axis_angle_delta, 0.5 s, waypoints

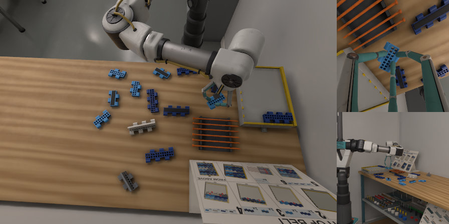R 506 -367 81, 1 0 -100, -98 18 -1, 24, tips 0 -24 198, 13 8 199, -13 8 199. Base. Camera 610 -684 682, -27 20 -94, 60 80 0

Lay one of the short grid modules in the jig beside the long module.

position: 10.4 7.2 1.2; rotation: -0.01 0.01 -1.00 21.7; gripper: 0.9; thumb: 0.0 1.0 -0.2; index: -1.5 -0.8 -0.6; middle: 1.5 -0.9 -0.6
base: 0.0 0.0 0.0
